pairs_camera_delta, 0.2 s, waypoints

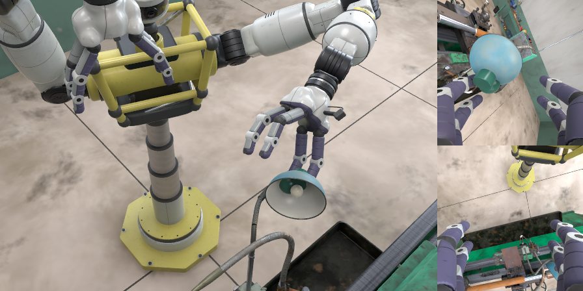R -244 -153 1106, 0 69 73, 89 -33 31, 202, tips 29 -117 235, 29 116 235, -29 116 235, -29 -116 235. L 151 55 1149, -50 83 -24, -60 -54 -59, 153, tips 29 88 235, 29 -91 234, -29 -87 234, -29 87 234. Camera 2230, 0 -69 -73

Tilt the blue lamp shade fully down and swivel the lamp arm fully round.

R: position x=-1 y=+0 z=+0 rotation rx=-0.1 ry=-0.1 rz=+0.0 | L: position x=-44 y=-17 z=+15 rotation rx=+1.5 ry=-0.6 rz=-2.1 grip=-15 thumb thumb_x=+0 thumb_y=+0 thumb_z=+0 index index_x=+0 index_y=+5 index_z=+1 middle middle_x=+0 middle_y=+0 middle_z=+0 ring ring_x=+0 ring_y=+0 ring_z=+0
